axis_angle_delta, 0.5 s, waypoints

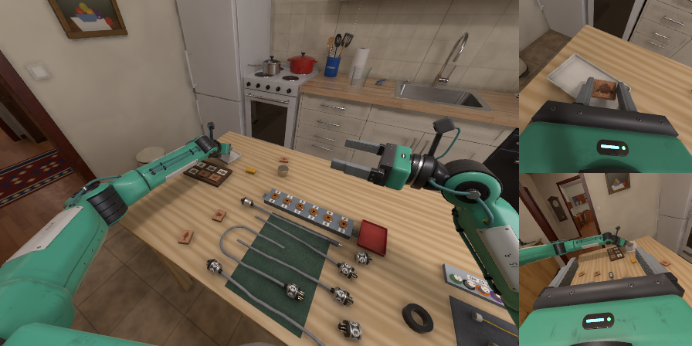R 524 -136 324, 44 89 -7, 89 -45 -8, 110. L 901 284 62, 84 -9 -54, -10 -99 0, 44. Camera 140 11 571, 75 10 -65, 13 -99 0

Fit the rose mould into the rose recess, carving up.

right position: 0.0 0.1 0.0; rotation: -0.96 -0.07 -0.26 0.1
left position: -6.9 6.1 4.0; rotation: 0.03 -0.01 -1.00 6.9; gripper: 3.8
